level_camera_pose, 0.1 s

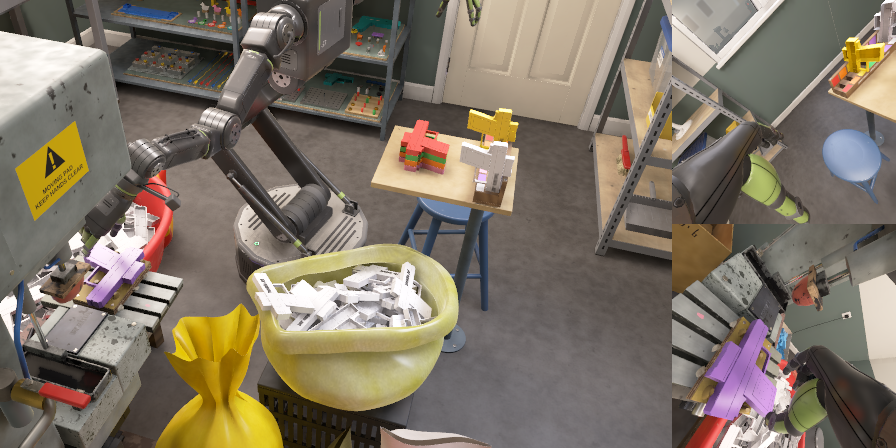R -470 885 951, -37 90 21, -49 0 -87, 40, tips 15 9 124, 15 85 126, 6 43 74, -10 40 66, -21 40 59. L 413 712 1862, 0 100 0, -88 0 48, 96, tips 15 12 123, 21 -106 124, 4 -106 125, -13 -107 122, -28 -104 102. Base. Camera 975, 3 65 76, 100 -4 0
R382721488463590521451500413040t500500500i500500500m500500500r500500500l500500500 L603678716500600500412500548096t500500500i500500500m500500500r500500500l500500500 B500500500

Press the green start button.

R382721488463591521451500413041t500499500i501501500l500499501
